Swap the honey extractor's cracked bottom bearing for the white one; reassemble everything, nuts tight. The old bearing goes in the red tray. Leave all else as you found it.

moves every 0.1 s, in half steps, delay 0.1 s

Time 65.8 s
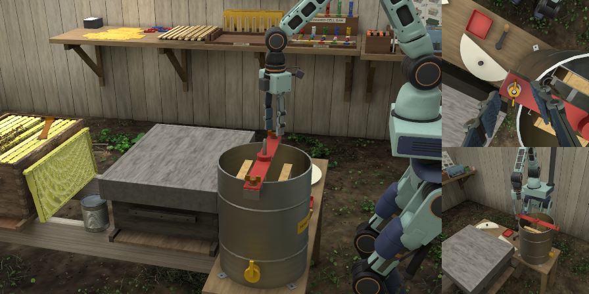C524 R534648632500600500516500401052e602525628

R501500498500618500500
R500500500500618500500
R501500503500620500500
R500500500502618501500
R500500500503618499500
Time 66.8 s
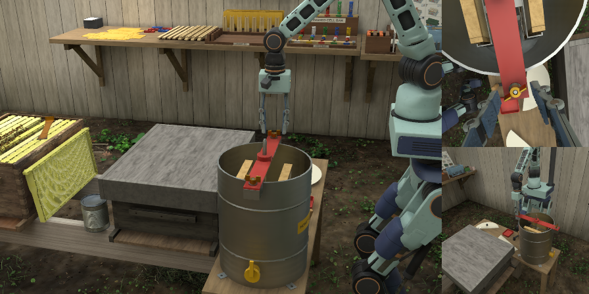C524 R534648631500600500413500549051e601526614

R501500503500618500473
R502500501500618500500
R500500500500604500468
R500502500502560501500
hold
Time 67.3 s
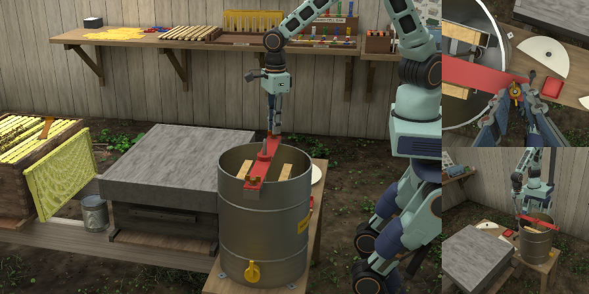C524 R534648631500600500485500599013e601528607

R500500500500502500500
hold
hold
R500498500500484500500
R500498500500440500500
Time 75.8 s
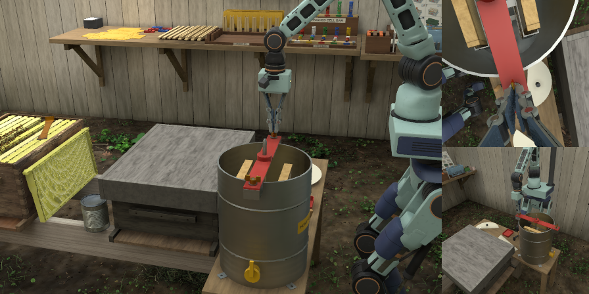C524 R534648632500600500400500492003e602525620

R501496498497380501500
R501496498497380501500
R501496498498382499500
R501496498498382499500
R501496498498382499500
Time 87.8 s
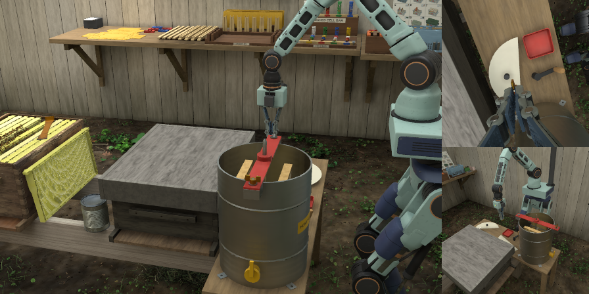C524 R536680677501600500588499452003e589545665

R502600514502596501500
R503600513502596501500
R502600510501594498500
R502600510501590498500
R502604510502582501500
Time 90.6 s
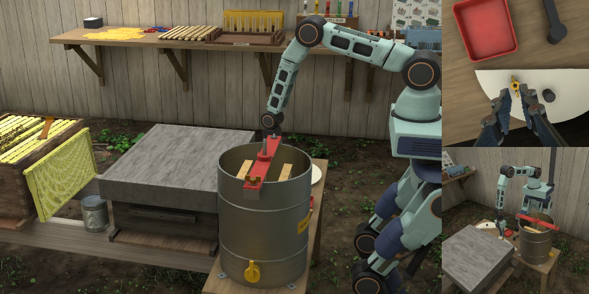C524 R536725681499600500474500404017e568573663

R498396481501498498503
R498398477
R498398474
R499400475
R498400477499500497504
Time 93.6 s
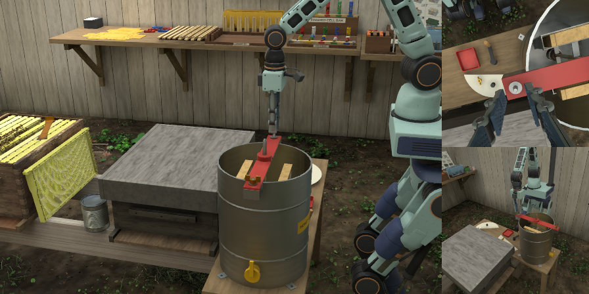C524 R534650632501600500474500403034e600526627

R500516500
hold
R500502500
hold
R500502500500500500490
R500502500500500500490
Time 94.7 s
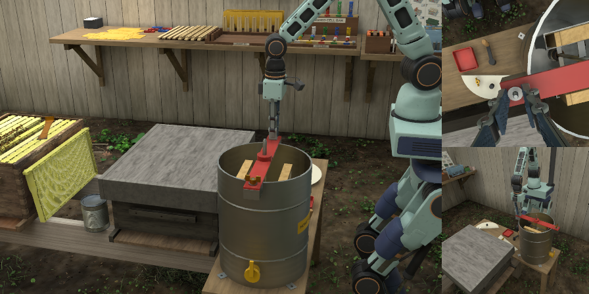C524 R534653632500600500474500403023e600526627

hold
hold
hold
R500474500
R503448499
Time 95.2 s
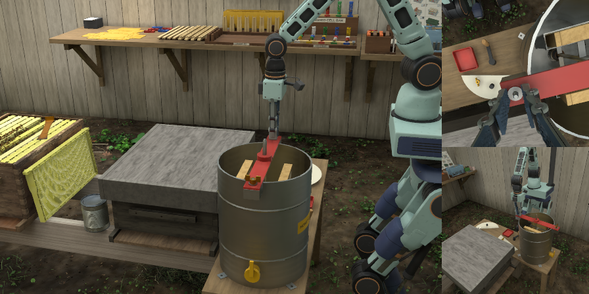C524 R534651632500600500474500403022e601526627

R516428499
R535426498
R564450497
R589482496
R599504495
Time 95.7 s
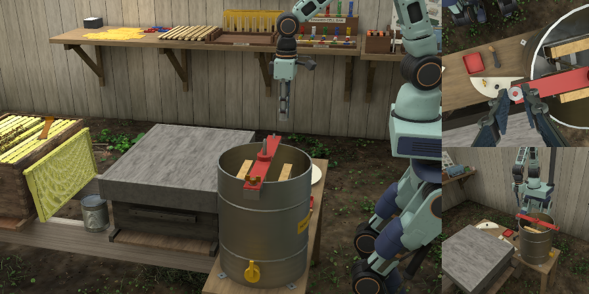C524 R547637631499600500474500403022e619518628

R592512496
R564516497
R538522500
R518542500
R507568499
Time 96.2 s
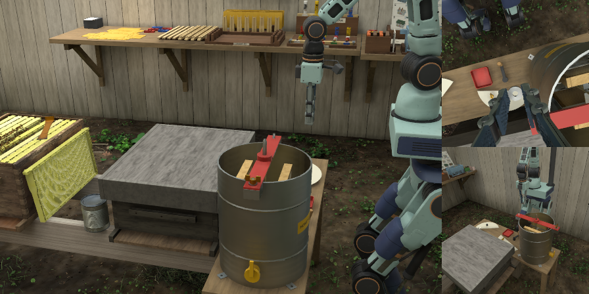C524 R563644631500600500474500403022e628516628

R503592499
R501606498
R503610499
R500610500
R500608500
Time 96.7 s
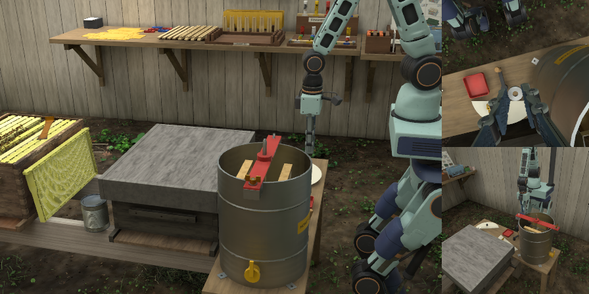C524 R563672631500600500474500403022e603524628

R501610498
R501608498
R500610500
R500610500
R501610498
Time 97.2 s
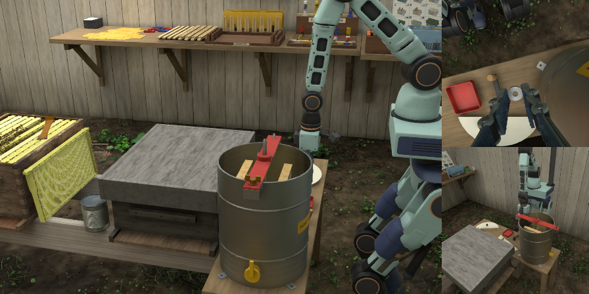C524 R563702631500600500474500403022e576546630

R501610498
R501610498
R500608500
R502604501
R503590499
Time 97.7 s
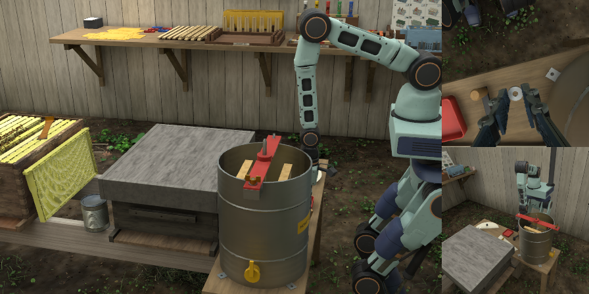C524 R563733631500600500474500403022e560576632

R501572498
R500550500
R500532500
R500512500
hold
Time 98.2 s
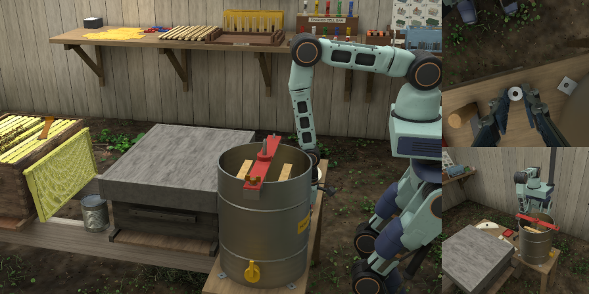C524 R563745631500600500474500403022e556588632

R500500500
hold
hold
R500502500
R500504500
R500506500
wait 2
R500502500500500500511
R500498500
hold
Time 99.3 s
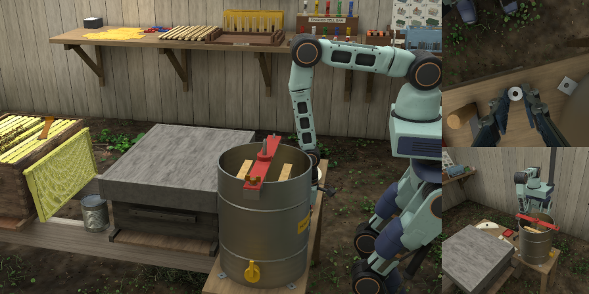C524 R563745631500600500474500403025e556588632

hold
hold
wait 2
R500474500
R500446500
R499420502
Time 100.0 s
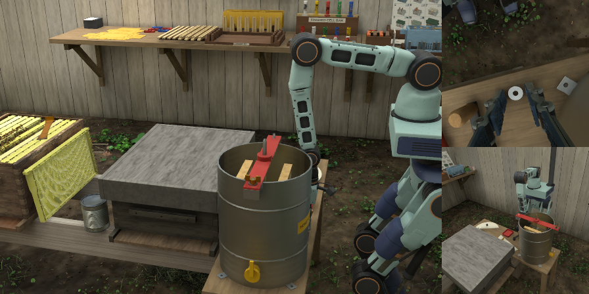C524 R563741631500600500474500403034e558582632

R499402502
R500394500
R500392500
R500392500
R500394500
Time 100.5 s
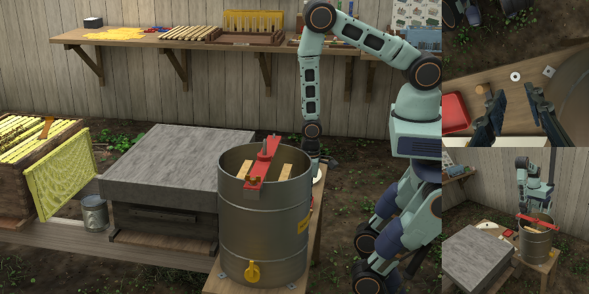C524 R563714631499600500474500403034e570554631

R500392500
R500392500
R499390502
R499392502
R500392500
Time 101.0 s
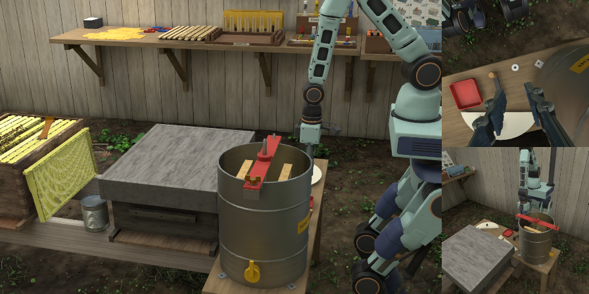C524 R563684631499600500474500403034e594530628

R498392499501500498497
R497390501
R497392501
R497394501
R498402499
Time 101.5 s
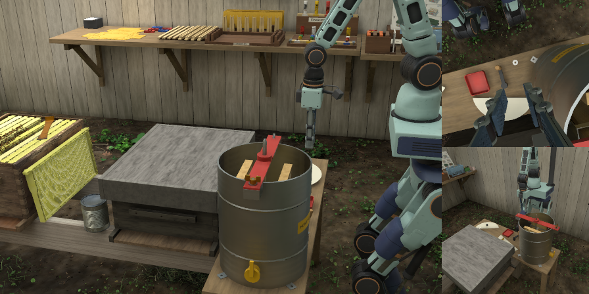C524 R563655631499600500474500403031e622517627

R496422498
R495448493
R482466477
R472476459
R458476438
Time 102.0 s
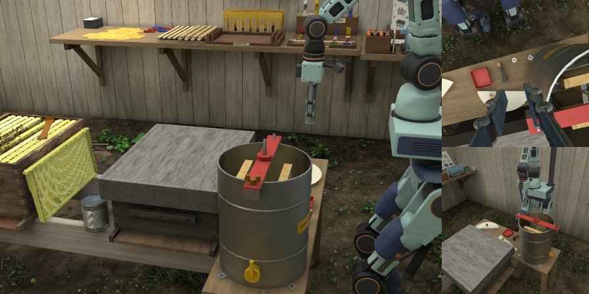C524 R561638627499600500474500403031e630515627

R446474421
R441476414
R442478412
R442482412
R442486412499500502497
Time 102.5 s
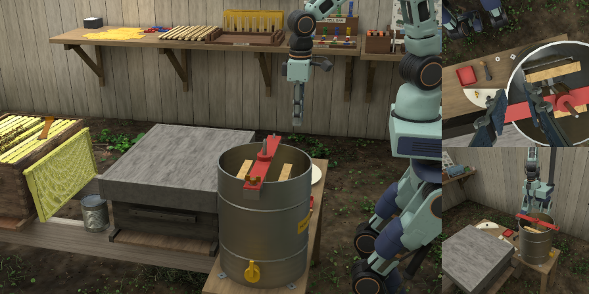C524 R545631603500600501474501403031e618518621

R440492411499500502497
R439494408e442528459
R439498408e442532455
R440502411
R440504411
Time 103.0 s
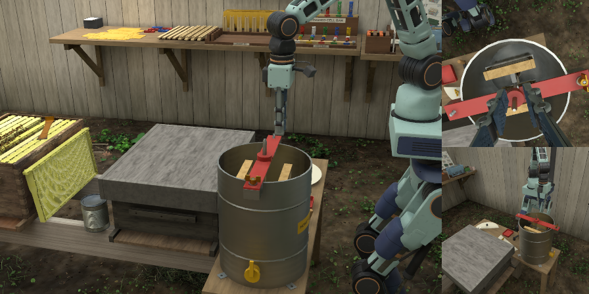C524 R530629580500600501474501404028e602527610

R440504411497500501500
R440506411
R445508418
R457506435
R471504456
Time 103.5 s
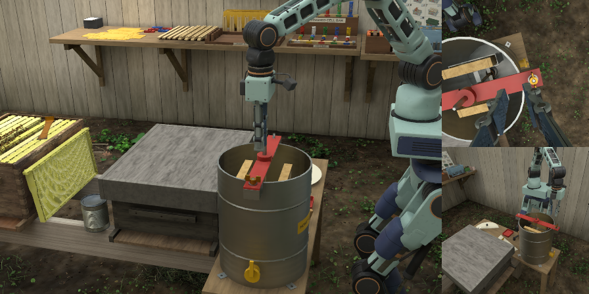C524 R515631557501600500474501404028e587541598

R484500478
hold
hold
hold
R498524499
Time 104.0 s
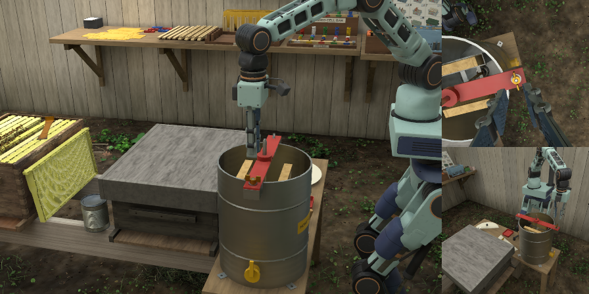C524 R512631552500600500474500403028e586544596

R496550498
R497566501
R499568502
R500556500
R500538500
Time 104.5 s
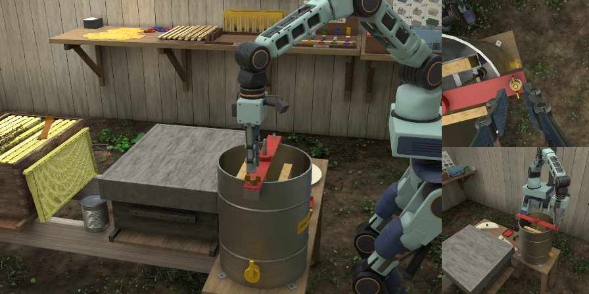C524 R512645552500600500474500403028e583548595

R500516500
hold
hold
R500500500500500500472
hold
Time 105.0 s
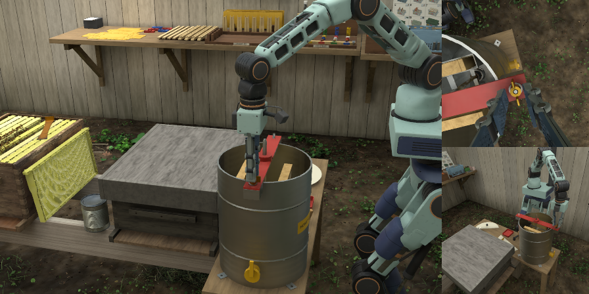C524 R512649552500600500474500403028e582549594

hold
hold
hold
hold
hold
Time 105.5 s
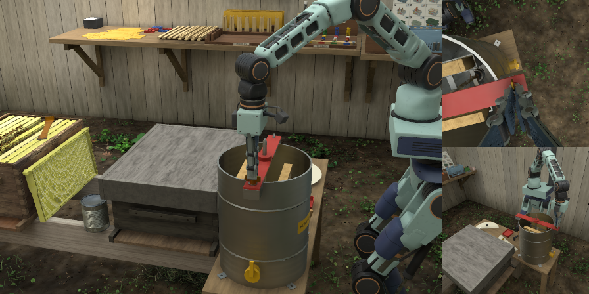C524 R512649552500600500474500403003e582549594

hold
hold
hold
R500498500500454500500
R500498500500410500500
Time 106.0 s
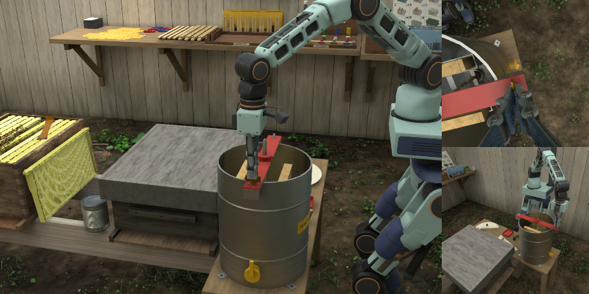C524 R511649552500600500486500401003e582549595

R500496500500392500500
R502496501500390500500
R501496503498392499500
R501496503498392499500
R501496503497392501500
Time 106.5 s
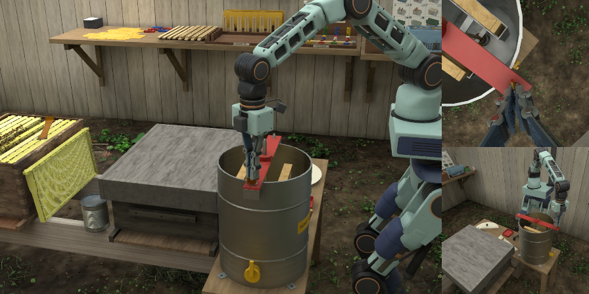C524 R512649552500600500583500445003e578550601

R501496503499392502500
R499496502499390502500
R499496502497392501500
R499496502498392499500
R499494502497392501500
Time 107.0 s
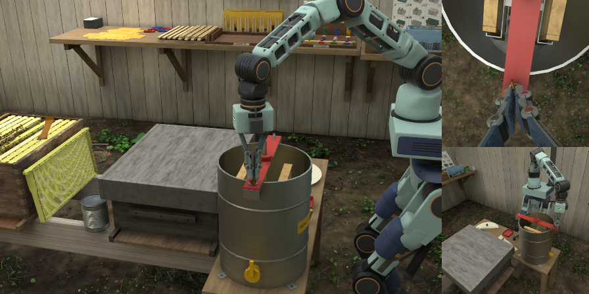C524 R512649552500600501595500532003e575552607

R499494502497392501500
R497494501497392501500
R497494501497392501500
R497494501497392501500
R497494501497392501500
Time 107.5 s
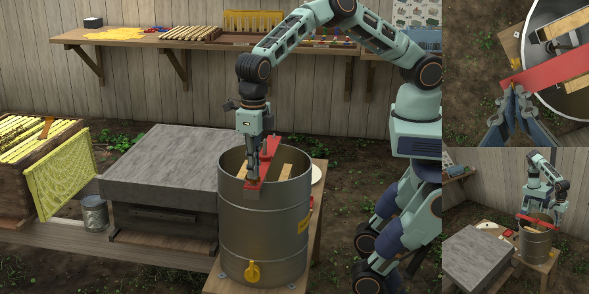C524 R512649552500600500512500599003e571555612

R496494500497392501500
R496494498497392501500
R496494498499398502500
R496494498499438502500
R496494498497478501500
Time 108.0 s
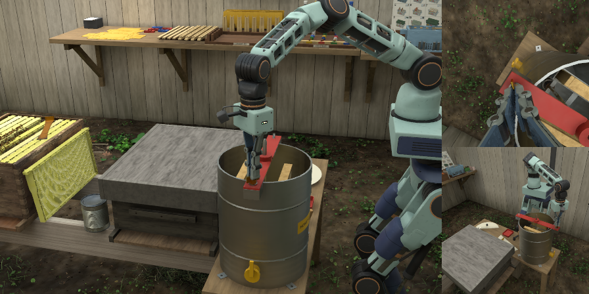C524 R512649553500600501439500579003e568558616

hold
hold
R496494498499500502536
hold
R496494498499502502500
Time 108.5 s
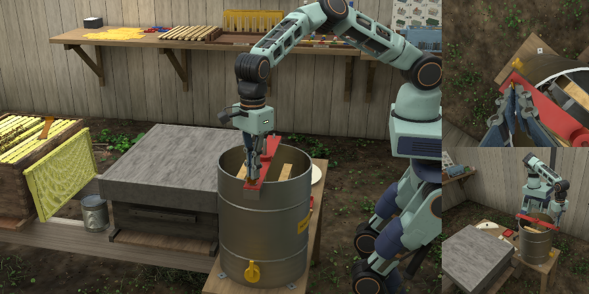C524 R511648552500600500437500578011e568558617

hold
hold
R501500498
R501500498500508500510
R500500500500550500500
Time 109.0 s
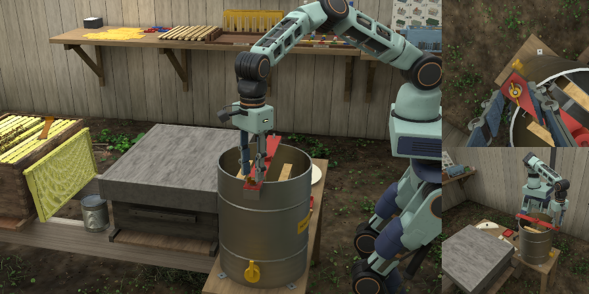C524 R511648552500600500443500582052e568558616

R500500500501594498500
R500500500501614498500
R501502498501620498500
R502500501501620498500
R500500500502620501500
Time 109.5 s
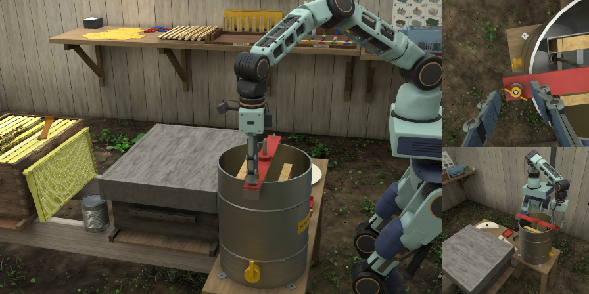C524 R512648552500600500545500589052e572554611

R500500500502620501500
R500500500501620498500
R499500502501620498500
R500502500501618498500
R502502501503618499500
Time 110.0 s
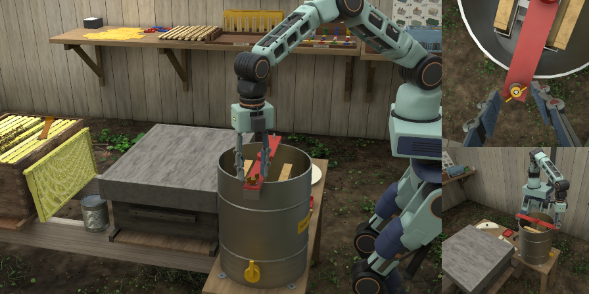C524 R512648552500600500600500508052e576551605

R500500500502618501500
R498500499500618500500
R500500500501618498500
R499502502501620498500
R500500500502618501500
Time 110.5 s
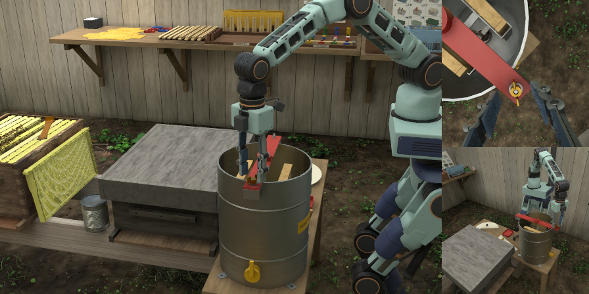C524 R511648552500600500550500414052e580549598

R502500501502618501500
R500500500500620500500
R499500502500618500500
R499500502501618498500
R500502500501620498500
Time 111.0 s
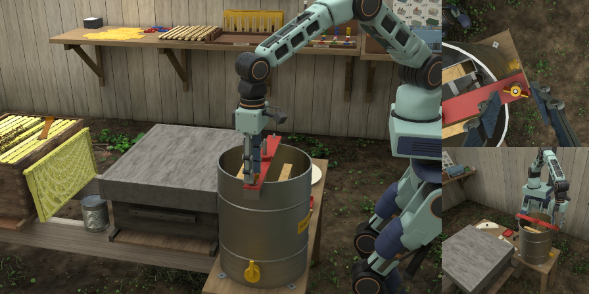C524 R512648552500600500444500417052e584549592

R500502500502618501500
R500500500502618501500
R500500500502618501490
R500502500500620500500
R500500500500618500473
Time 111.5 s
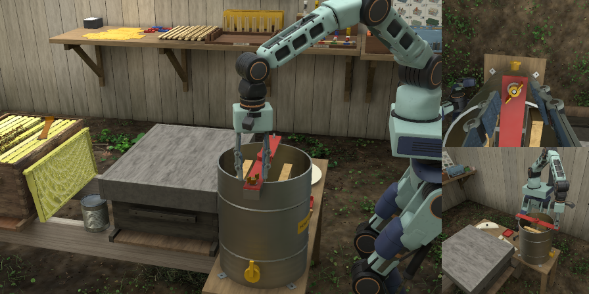C524 R511648552500600500401500514043e587550585

R501500503501618498500
R500502500503610499469
R498502499502570501500
R500500500500526500500
R501498503500504500500
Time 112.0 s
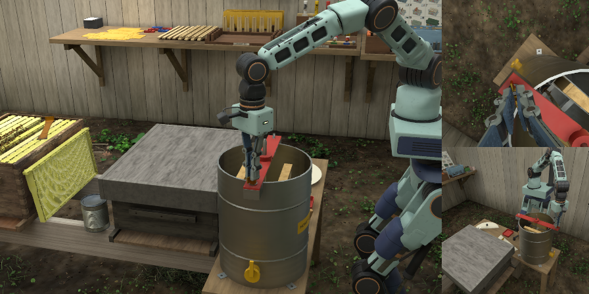C524 R512649552500600500438500578004e590551580

hold
hold
R498498504500490500500
R498496504500448500500
R498496504500404500500
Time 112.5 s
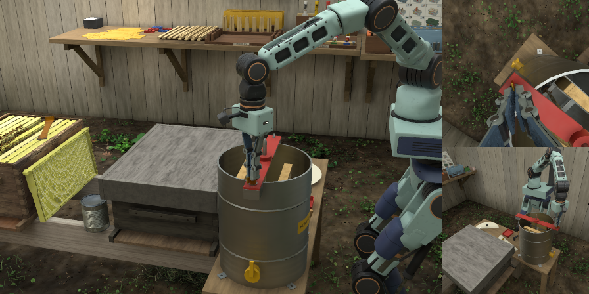C524 R512649552500600500427500568003e589551581

R498494504499384502500
R498494504499378502500
R498494504498378499500
R498494504498376499500
R498494504497378501500
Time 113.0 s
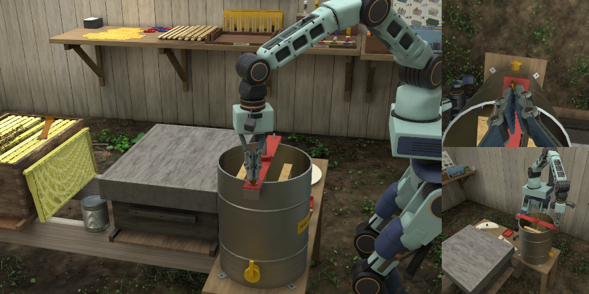C524 R512649552500600501406500466003e586549587

R498494504497378501500
R498494504498378499500
R496494503498378499500
R496494503498378499500
R496494503498378499500
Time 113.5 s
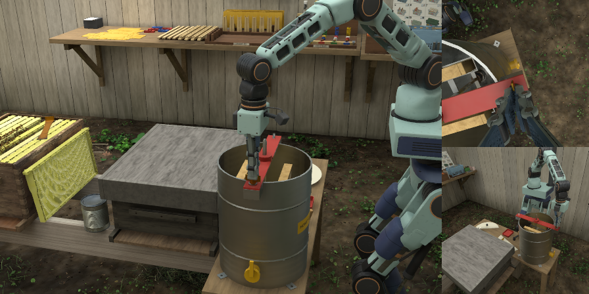C524 R512649552499600501491500400003e582548594

R497494501498378499500
R497494501498378499500
R497492501498378499500
R497492501498380499500
R498492499500380500500
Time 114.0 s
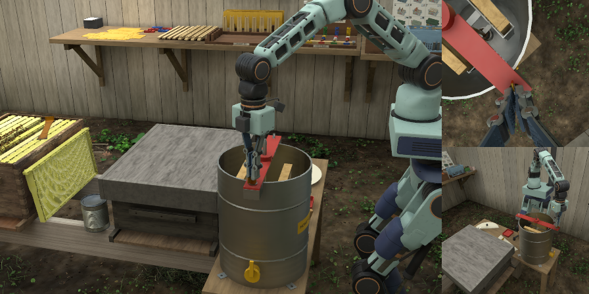C524 R512649552500600500586500449003e578550602

R498492499499380502500
R498492499497378501500
R498492499497382501500
R498492499497382501500
R498492499497380501500
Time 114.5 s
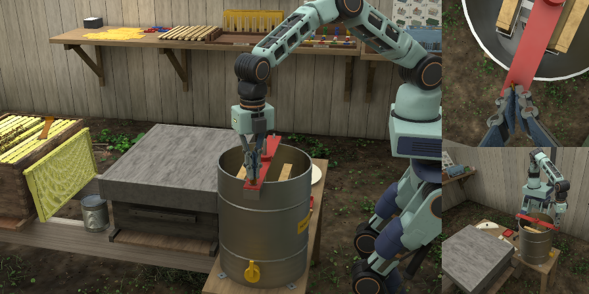C524 R512649552500600501583499555003e574552607

R498490499497380501500
R501490498496380500500
R500490500496382500500
R500490500497382501500
R500490500498380499500
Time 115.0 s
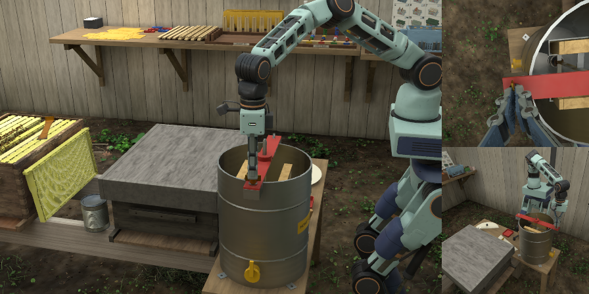C524 R512649552500600500486500599003e570556614

R500490500498388499500
R500490500497430501500
hold
R500490500499496502500
hold
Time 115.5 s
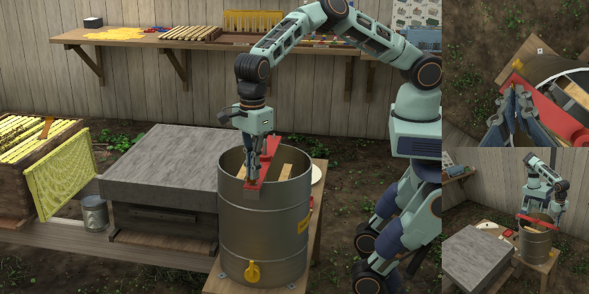C524 R512649552500600500437500578003e568558616

hold
R500490500500500500536
hold
hold
R502502501500500500500
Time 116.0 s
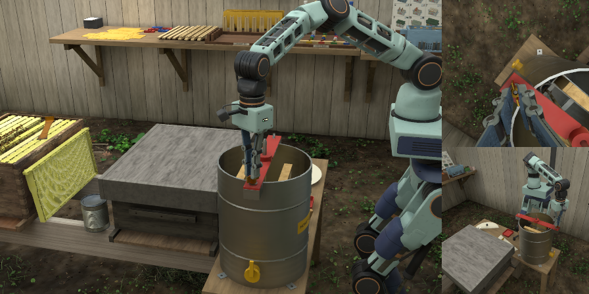C524 R511647552500600500437500578024e569558616

hold
R502502501
R502502501500508500510
R500502500500550500500e501498498
R500502500501596498500
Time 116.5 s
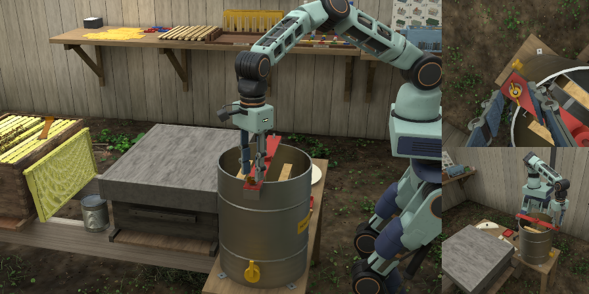C524 R511648552500600500459500591052e569557616

R502502501501616498500
R501500498500618500500
R500500500500620500500
R500500500501620498500
R500500500501618498500
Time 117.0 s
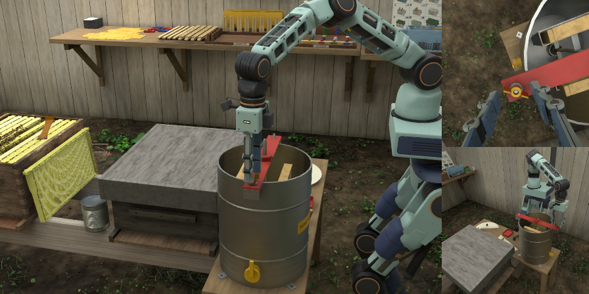C524 R512648552500600500556500583052e572553611

R500500500501618498500
R500502500501620498500
R500500500503618499500
R502500501503620499500
R500500500502620501500
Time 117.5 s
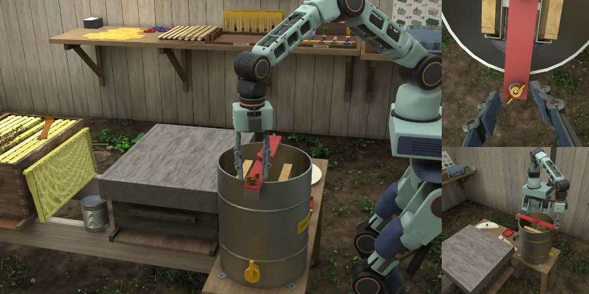C524 R512648552500600500599500486052e577550604

R499500502500620500500
R500502500500618500500
R500502500501618498500
R500500500501620498500
R499500502503620499500
